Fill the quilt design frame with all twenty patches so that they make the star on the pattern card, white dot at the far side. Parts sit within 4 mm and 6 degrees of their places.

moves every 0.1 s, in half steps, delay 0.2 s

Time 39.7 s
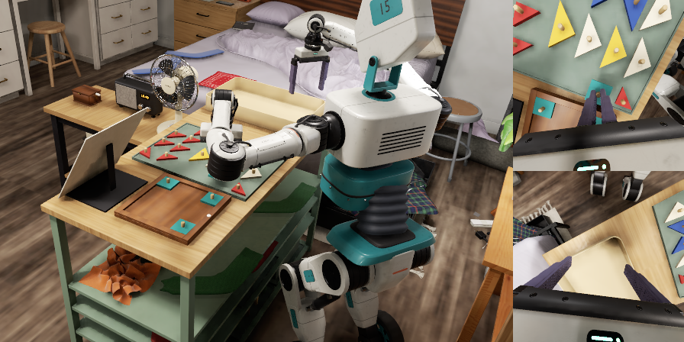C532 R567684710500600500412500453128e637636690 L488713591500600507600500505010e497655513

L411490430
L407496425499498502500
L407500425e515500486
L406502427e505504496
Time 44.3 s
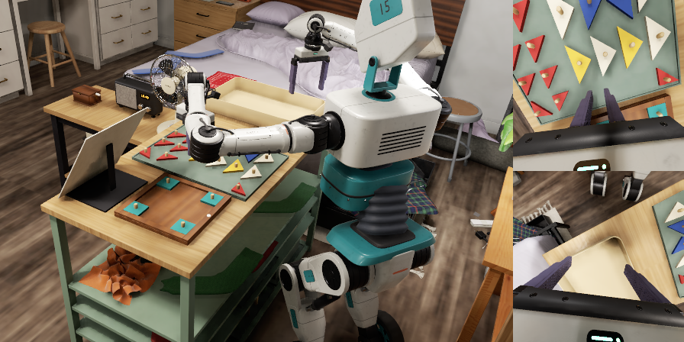C532 R567684710500600500412500453128e637636690 L469712614502600502578500437027e482658538

L546508621499540502500
L544514620502540501500
L538518607502540501500
L530518590501538503500
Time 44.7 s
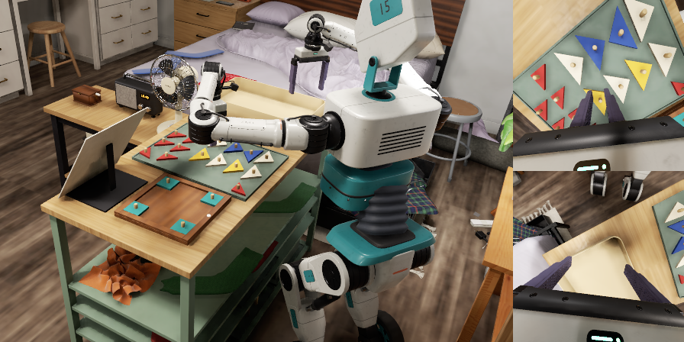C532 R567684710500600500412500453128e637636690 L479713641501600500555499417027e478659564

L519514565501528503500
L511512539502518501500
L504508516
hold
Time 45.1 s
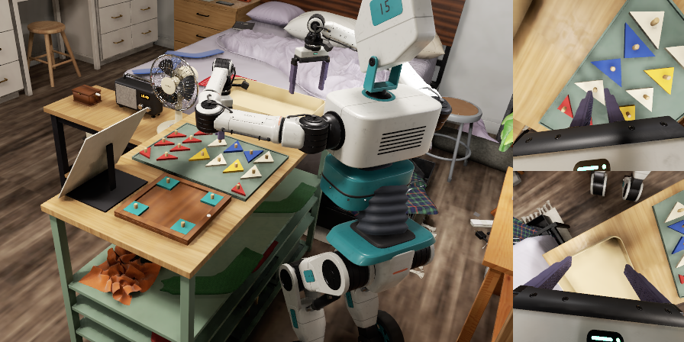C532 R567684710500600500412500453128e637636690 L485716659500600499533499406027e481660584

L500500500502500501500
hold
L500502500
L498516499
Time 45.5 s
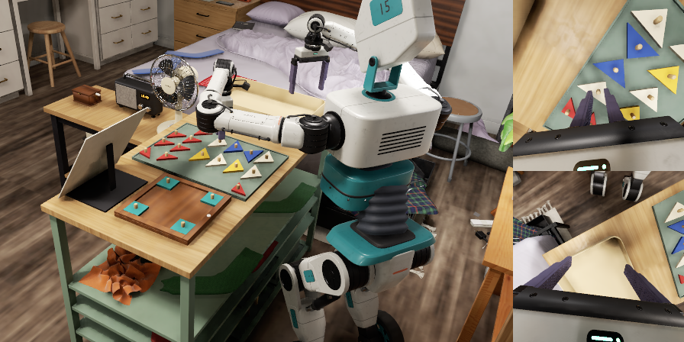C532 R567684710500600500412500453128e637636690 L485717660500600500531500405027e481661586

L498530499
L499528502
L499516502500500500473
hold
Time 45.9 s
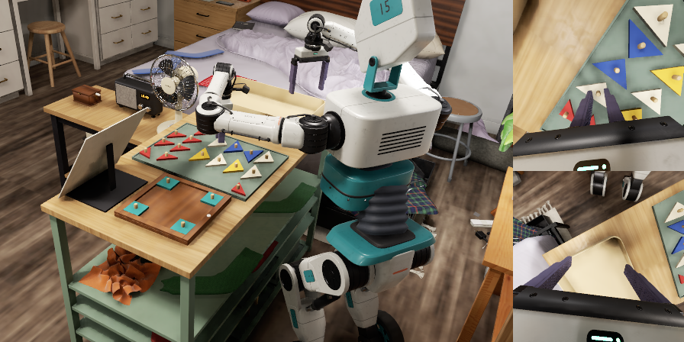C532 R567684710500600500412500453128e637636690 L485721660500600500531500405027e481662585

hold
hold
hold
hold
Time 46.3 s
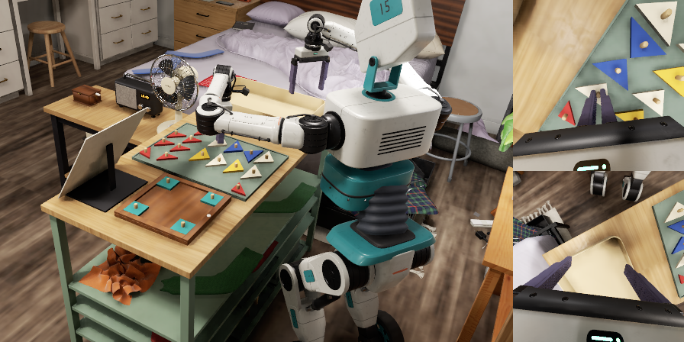C532 R567684710500600500412500453128e637636690 L485722660500600500531500405010e481663585

L500498500
L500486500
L499474497
L500464488
L498460476500498500500
L497462454500488500500
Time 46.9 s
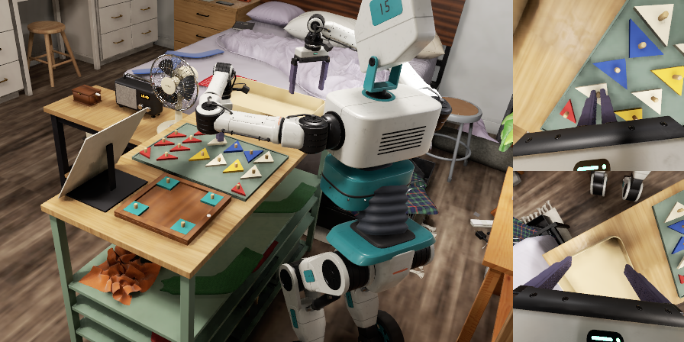C532 R567684710500600500412500453128e637636690 L485719660500600500531500405010e481662585

L496470432498472499500
L494482413499448497500
L493490400499426497500
L493496395498416499500
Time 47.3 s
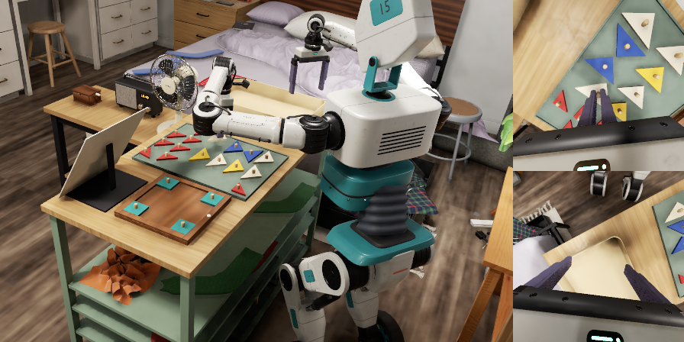C532 R567684710500600500412500453128e637636690 L484711650499600500541501409010e479659577

L493500395498414499500
L493502395498414499500
L493500395498414499500
L493500395498414499500
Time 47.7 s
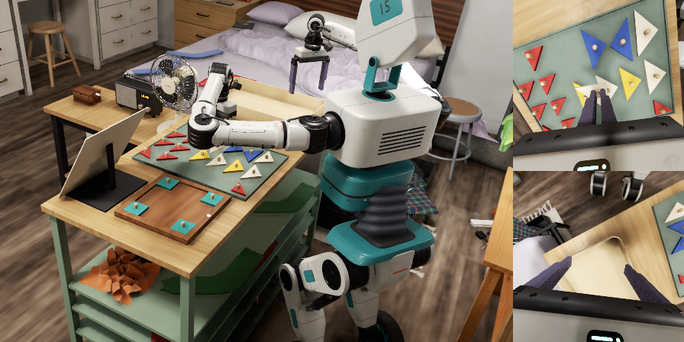C532 R567684710500600500412500453128e637636690 L483710628499600501585501448010e479659554

L493502395499414497500
L493500395498414499500
L493500395498414499500e555496405
L492500397498414499500e562498409
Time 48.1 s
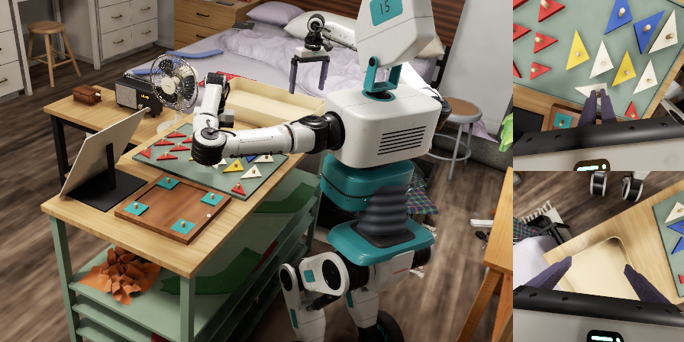C532 R567684710500600500412500453128e637636690 L482710605500600501599500511010e485657531

L492500397498414499500e568500415
L493500395498416499500e576496420
L493502395498416499500e580496429
L493506395498414499500e583502436
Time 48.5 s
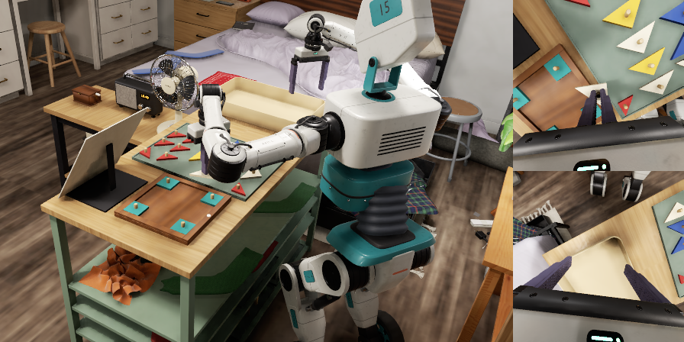C532 R567684710500600500412500453128e637636690 L480710582500600500572500569010e500656510

L492510397497414501500
L492512409497416501500
L495512422498420499500e564496468
L495512446499438502500e545500480
